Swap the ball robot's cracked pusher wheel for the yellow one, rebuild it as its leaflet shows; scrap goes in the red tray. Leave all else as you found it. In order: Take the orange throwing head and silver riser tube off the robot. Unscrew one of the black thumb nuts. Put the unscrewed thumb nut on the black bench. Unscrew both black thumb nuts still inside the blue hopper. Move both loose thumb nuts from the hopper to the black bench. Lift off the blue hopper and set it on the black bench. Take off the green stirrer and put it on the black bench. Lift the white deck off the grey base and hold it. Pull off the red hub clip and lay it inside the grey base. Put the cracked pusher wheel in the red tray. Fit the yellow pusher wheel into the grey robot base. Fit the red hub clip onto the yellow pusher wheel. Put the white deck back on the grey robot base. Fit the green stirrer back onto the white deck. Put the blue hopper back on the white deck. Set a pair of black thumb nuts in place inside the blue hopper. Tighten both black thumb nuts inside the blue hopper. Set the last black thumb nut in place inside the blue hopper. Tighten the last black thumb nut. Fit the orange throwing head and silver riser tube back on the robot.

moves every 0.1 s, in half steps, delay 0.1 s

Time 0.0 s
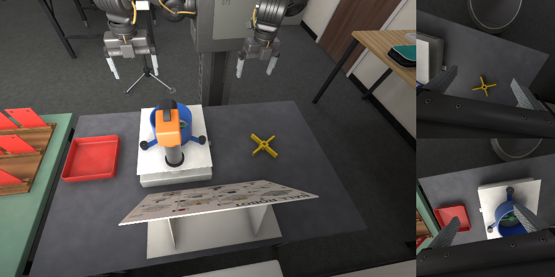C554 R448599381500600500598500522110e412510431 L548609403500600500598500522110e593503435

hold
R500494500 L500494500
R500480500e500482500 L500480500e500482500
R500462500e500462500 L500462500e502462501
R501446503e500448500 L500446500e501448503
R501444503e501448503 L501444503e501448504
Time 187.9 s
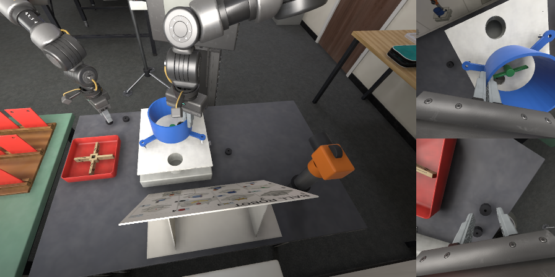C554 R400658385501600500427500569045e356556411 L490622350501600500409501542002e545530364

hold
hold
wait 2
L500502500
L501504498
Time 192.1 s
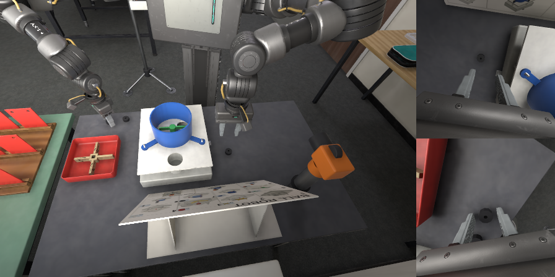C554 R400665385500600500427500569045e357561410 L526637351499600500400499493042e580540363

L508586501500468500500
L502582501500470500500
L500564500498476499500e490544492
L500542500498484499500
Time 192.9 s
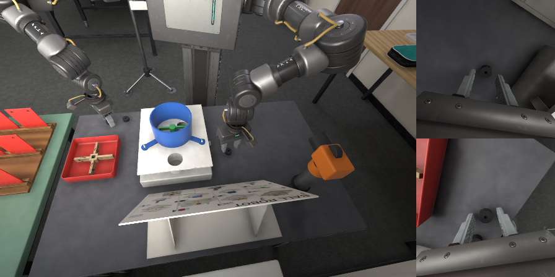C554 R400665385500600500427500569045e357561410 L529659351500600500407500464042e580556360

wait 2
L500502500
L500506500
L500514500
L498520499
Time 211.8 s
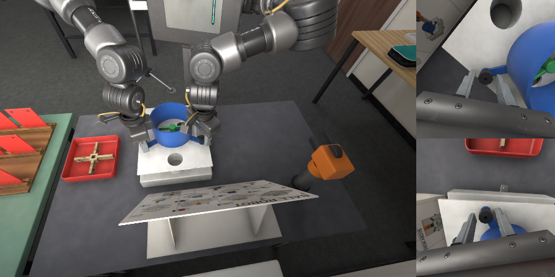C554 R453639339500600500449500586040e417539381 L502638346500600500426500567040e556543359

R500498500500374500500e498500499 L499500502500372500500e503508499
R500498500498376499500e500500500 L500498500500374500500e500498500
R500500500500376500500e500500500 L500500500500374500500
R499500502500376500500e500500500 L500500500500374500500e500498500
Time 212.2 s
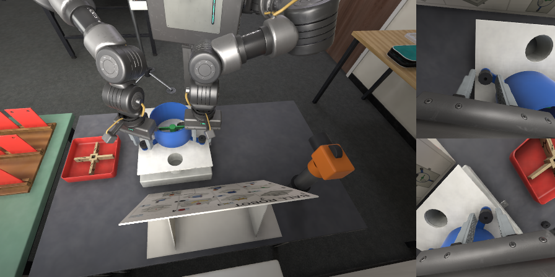C554 R453639339500600500402500521040e417539381 L502638346500600500401500490040e557545359

R500500500500376500500e498502499 L500500500500374500500
R500500500500376500500 L500500500500374500500e500500500
R500500500500376500500e500500500 L499500502500374500500e497498501
R502500501500374500500e496502501 L500500500500372500500
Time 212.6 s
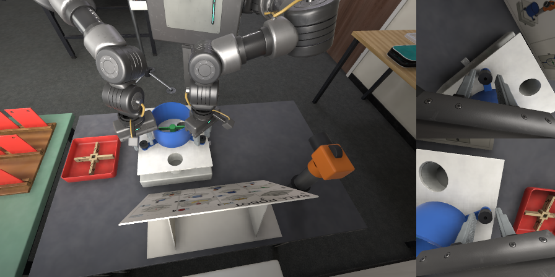C554 R452639339500600500417500444040e417539381 L502638346500600500440500420040e557546358

R499500502501376498500 L502498501500374500500e499492502
R498500499501376498500e499498502 L500500500500374500500e503498499
R500500500500374500500e498502499 L500500500500372500500e499496502
R502498501500374500500e498502499 L499500502500372500500e500500500
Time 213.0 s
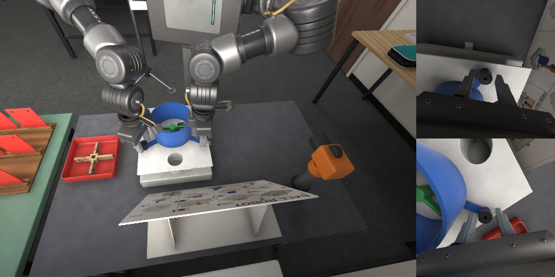C554 R453639339500600500484500401040e417539382 L502638346500600500518500402040e557545359

R500500500500376500500e500500500 L500498500500372500500
R500500500500376500500 L500498500500374500500
R500500500500384500500 L500500500499380502500e510518497
R500498500500422500500 L500502500499420502500
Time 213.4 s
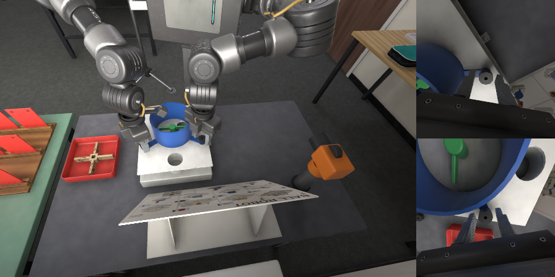C554 R452639339500600500561500421040e417539381 L502638346500600500585500447040e557547358

R501500503500464500500
R499500502500492500500
hold
hold
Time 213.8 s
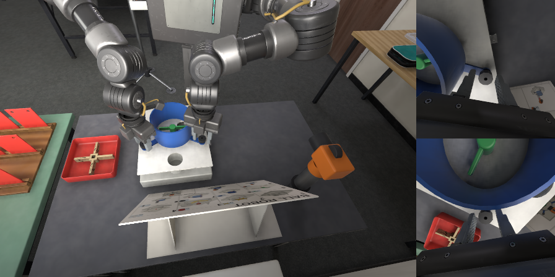C554 R453639339500600500579500439040e419536382 L502638346500600499596500470040e558548358

hold
R503498499500506500460 L502498501503506499460
R503496499500518500500 L501496503503518499500
R502496501500556500500 L502498501503554499500
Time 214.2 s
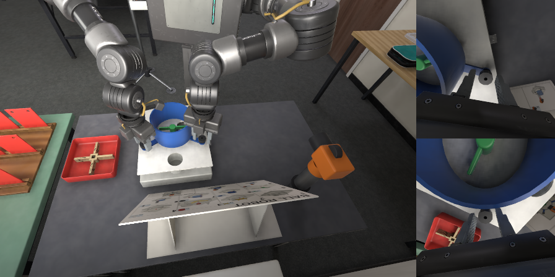C554 R453638339500600500578500437040e419536382 L502638346500600500595500468036e558548358

R499498502500594500500 L502500501500594500500
R503500499498618499500 L502500501500618500500e494476504
R501500498498624499500 L500500500500626500500
R501500498500624500500 L500500500500626500500
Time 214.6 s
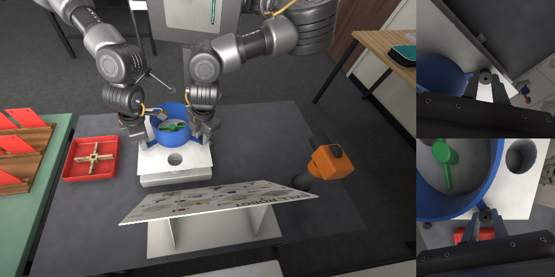C554 R453638339500600500528500404025e417539381 L502638346500600500560500420025e557546358

R501500498500624500500 L500500500502626501500e492474506
R503500499498624499500 L502500501502626501500
R503500499498624499500 L502500501502628501500
R503500499500624500500 L502500501502628501500e489474507
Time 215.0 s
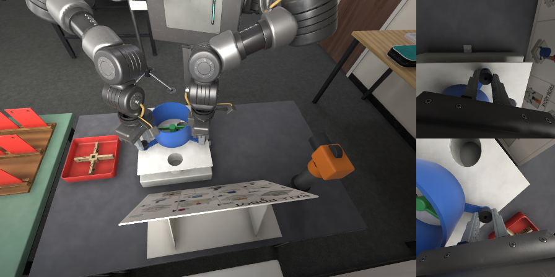C554 R453638339500600500450500414025e414545380 L502638346500600500482500402025e555541360

R503500499500626500500e496512499 L502500501502626501500
R501500498500626500500e500500500 L502500501502626501500
R501500498500624500500e502494501 L502500501500626500500
R501500498500624500500e499496502 L500500500500628500500e492486504
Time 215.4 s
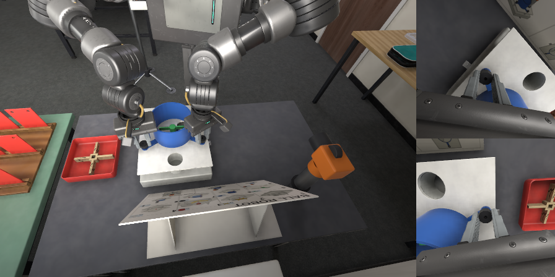C554 R453638339500600500403500477025e413548380 L502638346500600500415500447025e552536361

R501500498500626500500e500500500 L502500501502628501500
R501500498500626500500e498500499 L502500501502628501500e499496502
R501500498500626500500e500500500 L502500501502628501500e503502499
R501500498500626500500e500500500 L502500501502628501500
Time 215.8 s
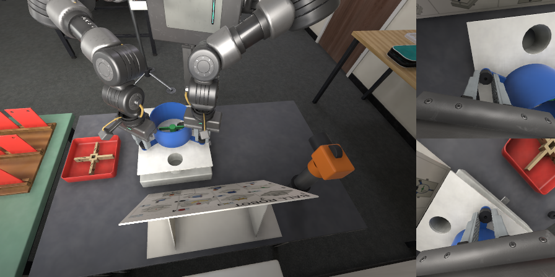C554 R453638339500600500417500555025e413548380 L502638346500600500404500527025e551533362

R501500498500626500500e500498500 L502500501502628501500e505506498
R501500498500626500500e500500500 L502500501502626501500
R501500498500626500500e500498500 L502500501502628501500e507506498
R501500498500624500500 L502500501502626501500
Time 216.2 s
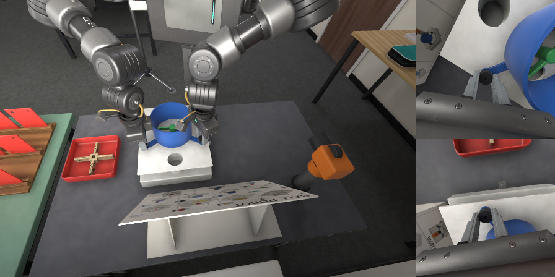C554 R453638339500600500484500599025e413548380 L502638346500600500455500589025e551534362

R501500498500624500500e500502500 L502500501502626501500e505508498
R501500498500626500500e500500500 L502500501502628501500
R501500498500626500500e504496499 L502500501502628501500e503504499
R501500498500626500500e503498499 L502500501502628501500e500500500
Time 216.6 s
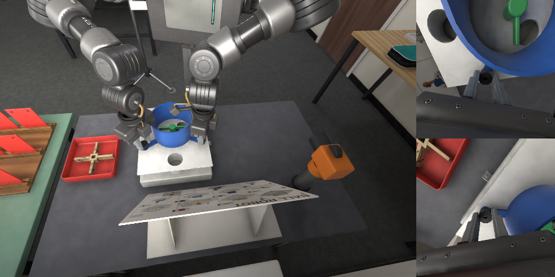C554 R453638339500600500561500579025e412548380 L502638346500600500536500593025e551534362

R501500498500624500500 L502500501502626501500
R501500498500626500500e501510498 L502500501502628501500
R501500498500620500500e503504499 L502500501503620499500
R501500498500582500500 L502500501501582498500
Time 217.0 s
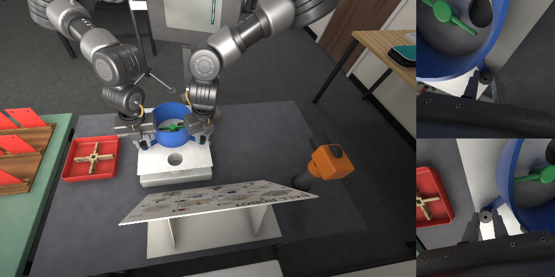C554 R453638339500600500599500510025e412550380 L502638346500600500593500537025e550532362

hold
hold
hold
R500500500500500500500
hold
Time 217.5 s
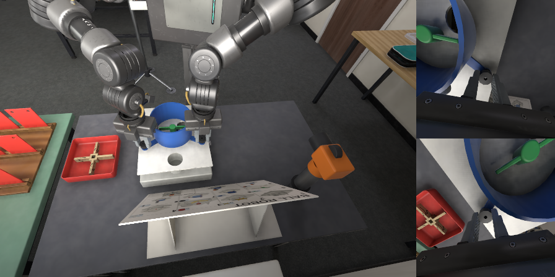C554 R453638339500600500599500484025e412549380 L502638346500600500599500512025e549530363

L502500501501500498500
hold
R500500500500498500515 L502500501501500498515
R500500500500494500500 L502500501501494498500
R503500499501486498500 L502500501501486498500
R502500501501454498500 L502500501501452498500
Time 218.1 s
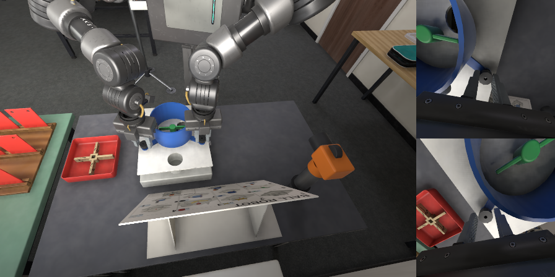C554 R453638339500600500599500485040e412549380 L502638346500600500599500513026e549530363

R502500501501414498500 L500500500500414500500
R500500500500384500500e509472503 L498500499500384500500
R500498500500374500500 L500500500500374500500
R500500500500374500500 L500500500499374497500
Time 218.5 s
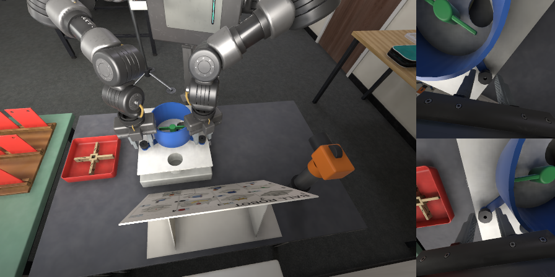C554 R453639339501600500595499531040e413547380 L502638346500600501582500557040e551533362

R500500500500374500500e515468505 L500500500499374497500
R500500500500376500500 L500500500498374499500
R500498500498374499500 L499500502500372500500e513522494
R501498503498376499500e506486502 L499500502500372500500
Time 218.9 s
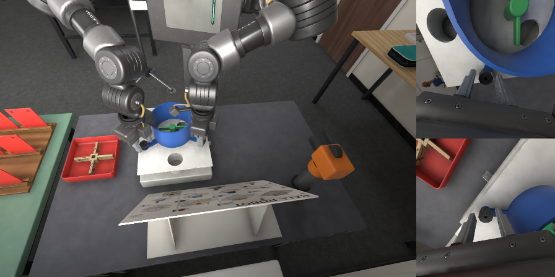C554 R453639338500600501542499591040e416541381 L502638346501600500514499599040e553538360

R501500503498374499500e500498500 L500500500500372500500
R498500499500376500500e498504499 L500500500498374499500
R498500499500374500500e503502499 L500500500498374499500
R500500500500374500500e500500500 L500500500498374499500
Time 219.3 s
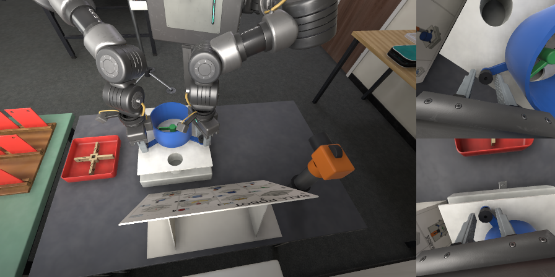C554 R453639339500600500472500596040e417539381 L502638346500600501444499583040e556543359

R502500501500372500500e500498500 L500500500500372500500e500510500
R500500500500376500500e502498501 L500500500500374500500e498502499
R500498500500374500500e500500500 L500498500500372500500
R498500499498376499500e496502501 L499498502499372497500e498498499
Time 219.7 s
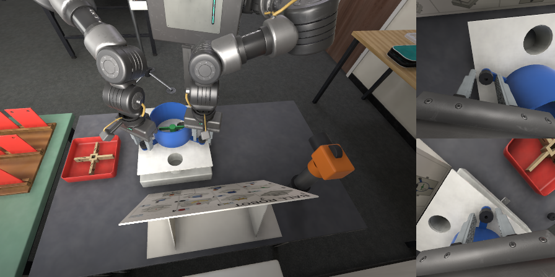C554 R453639339500600501406500535040e417539381 L502639346500600501400500505040e556545359

R500500500498374499500e497498501 L500500500501372498500
R500500500500374500500e500498500 L500500500500374500500e495492502
R500498500500374500500e500500500 L500500500500374500500e500496500
R502500501500374500500 L500498500498374499500
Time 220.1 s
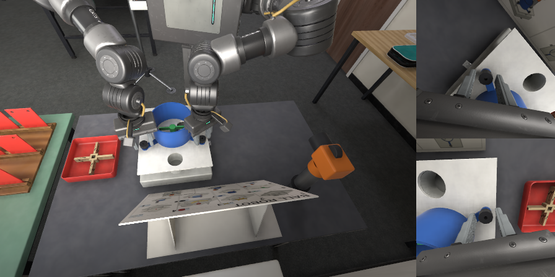C554 R453639339500600500410500456040e417539381 L502639346500600501429501430040e557546358

R499500502500376500500e500500500 L499500502498374499500e497500501
R500500500500376500500e498504499 L500500500498374499500
R500498500501376498500 L502500501500374500500e502498501
R500500500501376498500e500498500 L500500500500374500500e500498500
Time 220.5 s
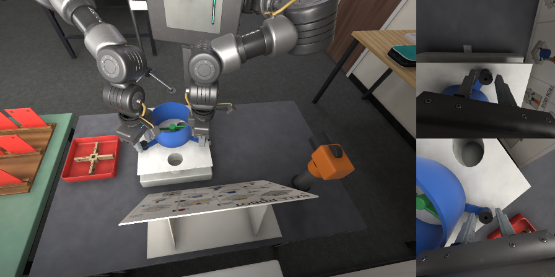C554 R453639339500600500472500404040e417539381 L502638346500600500504500400040e556545359

R500500500500374500500 L500500500500374500500
R502500501500372500500 L500498500500372500500
R500498500498378499500 L499500502500376500500e505514498
R499500502500412500500 L502500501500410500500
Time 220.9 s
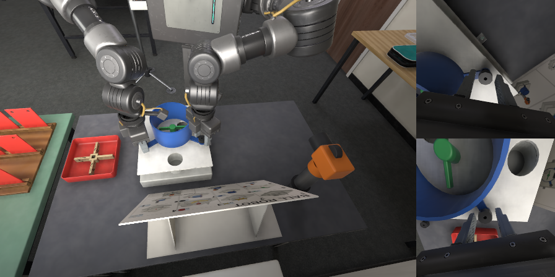C554 R453639338500600500551500414040e419537382 L502638346500600500576500435040e557547358

R499500502500456500500 L500500500500456500500
R499500502
hold
hold
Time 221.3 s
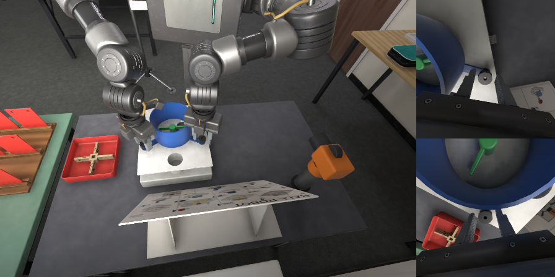C554 R453639339500600500580500441040e421534382 L502638346500600500596500470040e557548358

R498498499500508500460 L499500502500506500460
R498498499498520499500 L499498502498518499500
R498500499498556499500 L499498502498556499500e492480504
R500500500500592500500 L498500499500594500500
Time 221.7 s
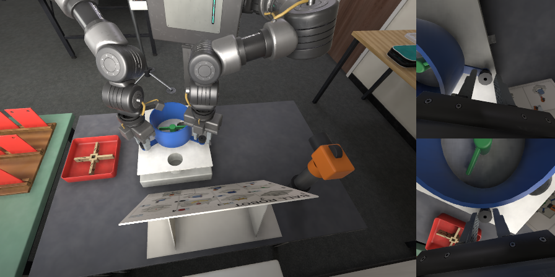C554 R452638339500600500575500434027e420535382 L502638346500600500593500463029e557547358

R501500498500616500500 L500500500500620500500
R501500498500624500500 L500500500500626500500
R501500498500626500500 L500500500500628500500e492474506
R501500498500626500500 L498500499500626500500
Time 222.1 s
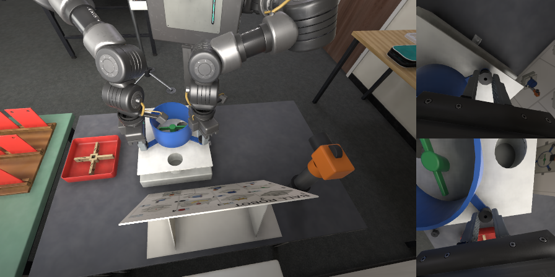C554 R452638339500600500511500401026e417539381 L502638346500600500542500409026e556543359

R501500498500624500500 L498500499501626498500
R501500498500626500500 L497500501501626498500e483474507
R501500498500626500500 L499500502501628498500
R501500498498626499500 L499500502502628501500e487472508
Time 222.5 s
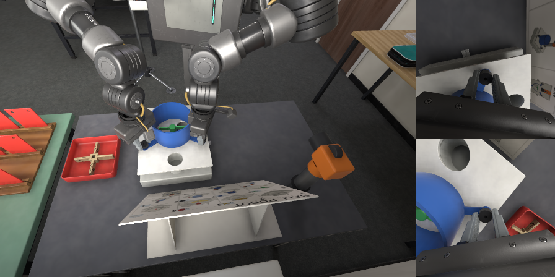C554 R452638339499600500435500424026e414545381 L502638346500600499462500407026e554539360

R501500496498626499500e496512499 L499500502502628501500
R501500496498626499500e498502499 L499500502503626499500e490484505
R501500496498624499500e500500500 L499500502501626498500
R501502496498624499500e498504499 L499500502501626498500e498502499
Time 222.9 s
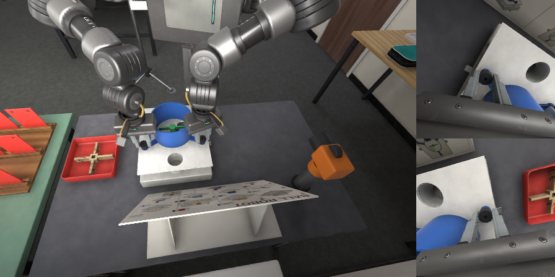C554 R453638339500600500400500496026e413548380 L502638346500600500406500466026e551534361

R499502496498624499500e496504501 L499500502501626498500
R499502497498626499500e500500500 L499500502503628499500e500502500
R499502497498626499500e498502499 L501500503503626499500e498504499
R499502497500626500500e500500500 L501500503501628498500
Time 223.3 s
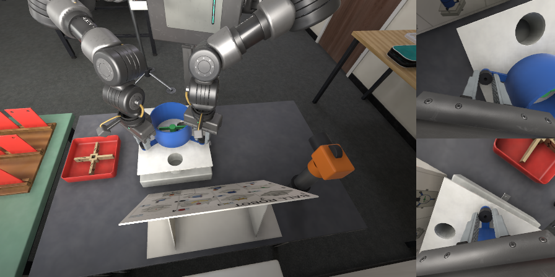C554 R453638339500600500428500569026e413548380 L502639346500600500411500546026e551533362

R499502497500624500500e500500500 L501500503501626498500e503502499
R499502497500626500500e500502500 L501500503501626498500
R499502497500626500500e500500500 L501500503501626498500e503508497
R499502497500626500500e500502500 L502500501501626498500
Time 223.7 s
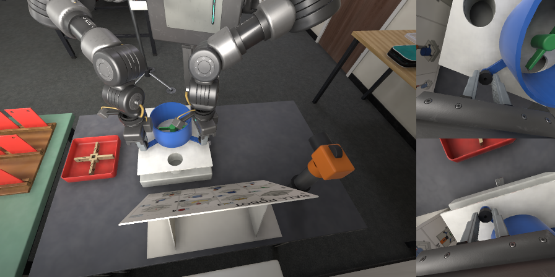C554 R453638339500600500502500600026e413548380 L502639346500600500474500597026e551534362

R499502497500624500500e502500501 L502500501501626498500e501504498
R498502499500626500500e500500500 L502502501501628498500
R498502499500624500500e500500500 L502502501501626498500e501504498
R498502499500624500500e502498501 L502502501501626498500e501504498
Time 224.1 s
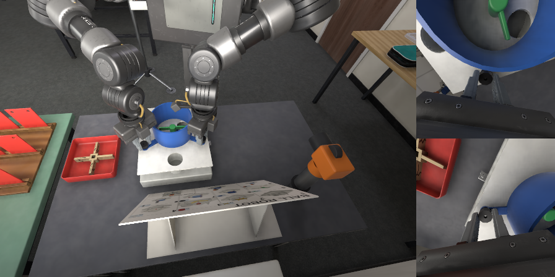C554 R453638339500600500574500567026e413548380 L502639346500600500554500584026e551534362

R500502500500624500500 L502502501501626498500
R500502500500620500500 L502502501500620500500
R500502500500580500500 L500502500501582498500
R500502500500538500500
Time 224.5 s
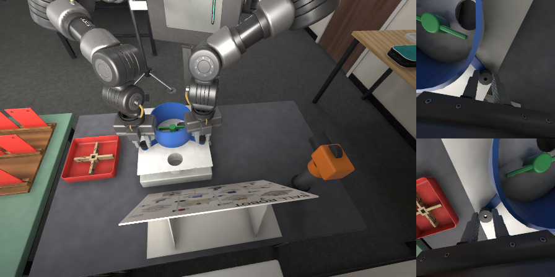C554 R453639339500600500600500495026e412550380 L502639347500600500598500521026e550533362

hold
hold
hold
R500502500500494500514e509492499 L500500500500494500514
R500502500502480501500 L500500500502482501500
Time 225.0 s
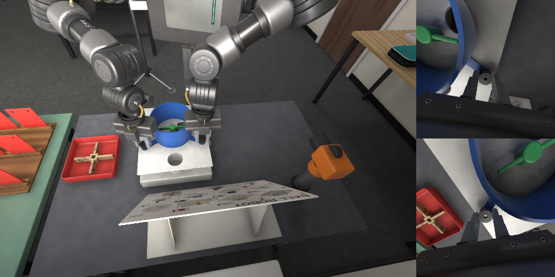C554 R453639339500600500599500487026e411551380 L502639347500600500599500513026e550532362

R500502500502444501500 L500500500500446500500
R500500500500406500500 L501500498501410498500
R500498500500382500500 L500500500501388498500
R500498500500376500500e511468504 L500500500500382500500
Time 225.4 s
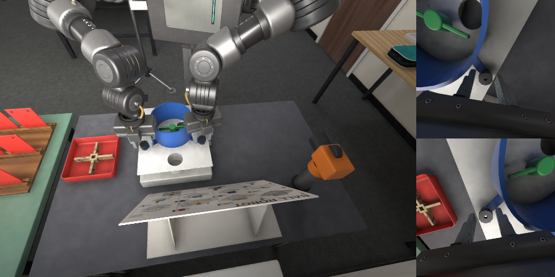C554 R453639339500600500598500519040e413549380 L502639346500600500591500542040e551534361

R502500501500376500500 L500500500500380500500
R502500501500378500500 L500500500500380500500
R502500501500376500500e515470505 L500500500498380499500e508518494
R498498499500376500500 L500500500498382499500
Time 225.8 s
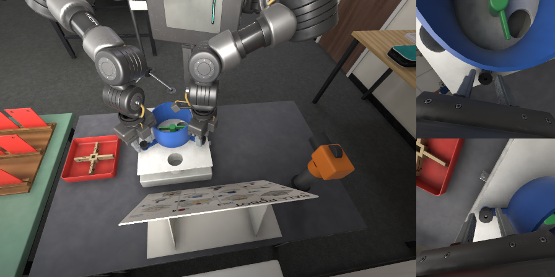C554 R453639339500600500554500584040e415543381 L502639346500600501535499594040e554539360

R497498501500376500500e509482503 L500500500498380499500
R499498502500376500500e501492503 L500500500500380500500
R502500501500376500500e500500500 L500500500500380500500
R501500498500374500500e500500500 L500500500500380500500
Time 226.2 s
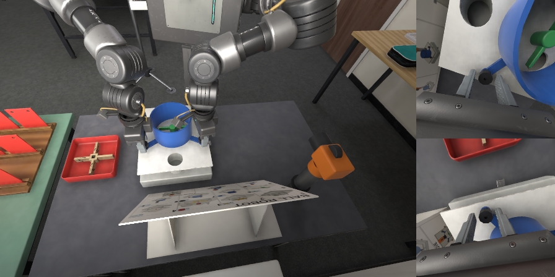C554 R453639339500600500477500597040e417539381 L502639346500600500459500591040e555543359

R500500500500374500500e500502500 L499500502500380500500e506518496
R500500500500376500500e500500500 L499500502500380500500e500502500
R499500502500376500500e500500500 L500498500500380500500
R500500500500376500500e500500500 L500500500498380499500e497494501
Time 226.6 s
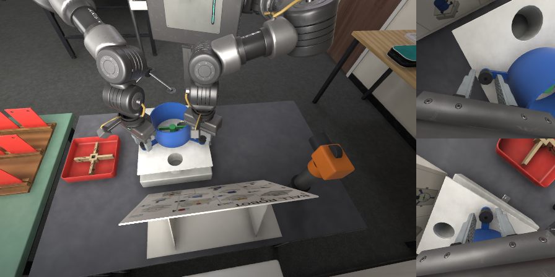C554 R453639339500600500413500550040e417539381 L502639346500600500407500536040e557546358

R500500500500376500500e500498500 L500500500498382499500e497496501
R500500500500376500500e500500500 L500500500500382500500
R499500502500376500500e498502499 L500500500500380500500e500500500
R500500500500376500500e500500500 L502500501500380500500e498500499
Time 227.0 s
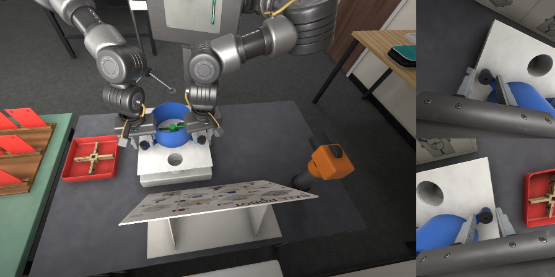C554 R453639338500600500402500481040e417539381 L502639346500600500405500469040e557545358

R500498500501376498500e500498500 L500500500500380500500e496496501
R500500500500376500500e500502500 L499500502500382500500e496494501
R500500500500374500500e500500500 L500500500500380500500
R500500500500376500500e503500499 L500498500500380500500e500500500
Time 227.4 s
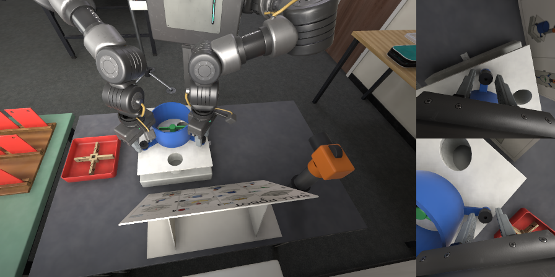C554 R453639339500600500455500411040e417539381 L502639346500600500464500407040e556545359

R500500500502376501500e500500500 L500500500500380500500e500502500
R500500500500376500500 L500500500500380500500
R500500500500376500500 L499500502500380500500e500502500
R500498500500382500500 L500500500500386500500e502496501
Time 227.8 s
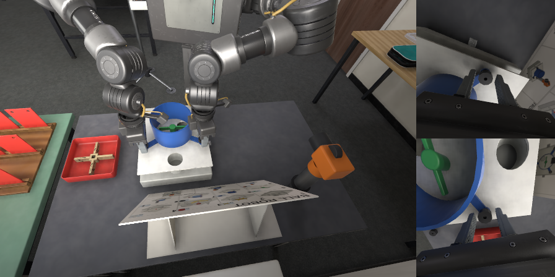C554 R453639339500600500534500406040e417539381 L502639346500600500539500408040e556546358

R502498501500420500500 L502498501500424500500
R499500502500462500500 L500498500500464500500
hold
hold
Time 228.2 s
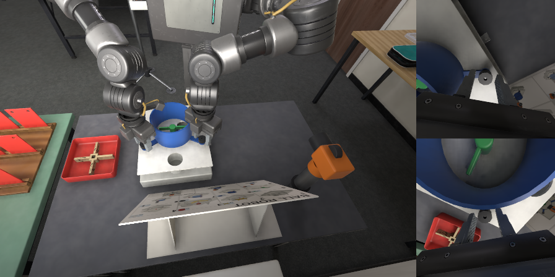C554 R453639339500600500579500438040e420535382 L502639346500600500581500441040e556545358

R500500500
R502498501500504500460 L500500500500504500460
R502498501500510500500 L502500501500510500500
R501498503500532500500 L500500500500534500500
